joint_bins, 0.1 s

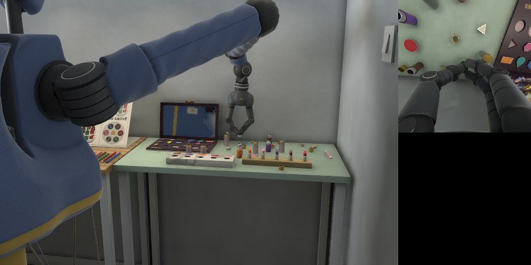R joints 115 30 -125 81 -70 26 27, 906 -253 68, 0 5 -100, -39 92 5, 0, tips 0 -11 176, 15 9 178, -15 11 178. Torso joints 487. Base. Camera -599 -966 459, 83 51 -24, 52 -86 -1

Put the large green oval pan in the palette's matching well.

131 130 129 134 127 128 125 0 128 128 128 128 128 128 128 128 128 128 128 128 128
